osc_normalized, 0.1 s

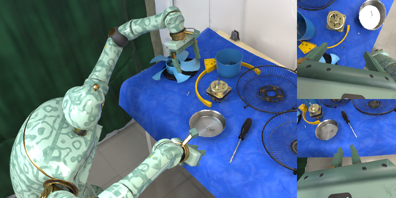R 669 -7 148, 43 60 -68, 82 -58 0, 24. L 604 421 191, 27 -21 -94, -60 -80 0, 110. Camera 741 -851 1253, -18 69 -70, 98 14 -12

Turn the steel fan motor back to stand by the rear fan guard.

done
